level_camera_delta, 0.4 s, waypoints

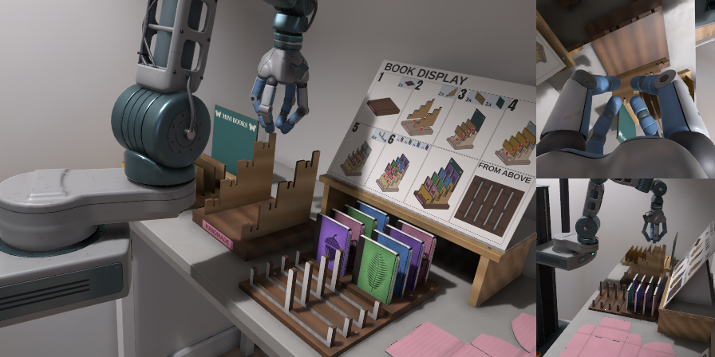R 36 246 967, -6 100 4, -88 -7 46, 27, tips 0 -23 157, 23 0 158, 0 23 157, -23 0 158. Base. Camera 492, 3 36 93, 100 -8 0

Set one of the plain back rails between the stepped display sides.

R428527583490549503501t500500500i500500499m500500500r500500500 B500500500
